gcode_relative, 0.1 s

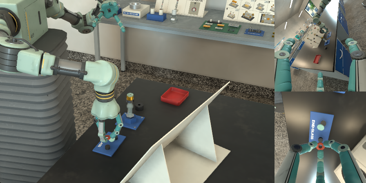R 538 -466 63, 0 0 -100, 81 -59 0, 21, tips 0 -18 147, 17 9 147, -15 10 147. L 415 153 265, 30 -94 -19, -93 -24 -27, 142, tips 0 82 147, 71 -41 147, -71 -41 147. Base. Camera 794 -1396 785, -14 86 -50, 99 16 0

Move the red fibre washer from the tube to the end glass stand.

T1 G91 G1 X0.1 Y0.3 Z-4.8 A0.0 B0.0 C0.0 S5.5
T1 M100 (middle) -1.3 -1.1 -0.1
